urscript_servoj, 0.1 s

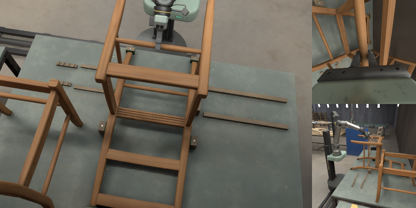R joints -17 7 -9 103 -6 25 -80, 630 77 472, 72 4 -70, 69 4 72, 22. Torso joints 407. Camera 1312 177 1386, -43 -6 -90, -20 98 3
servoj([-0.2951, 0.1189, -0.1537, 1.7891, -0.1069, 0.4370, -1.3998])
rq_move(204)
set_torso([0.407])

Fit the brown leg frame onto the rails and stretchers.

servoj([-0.3024, 0.1223, -0.1593, 1.8149, -0.1329, 0.4059, -1.3745])
rq_move(255)
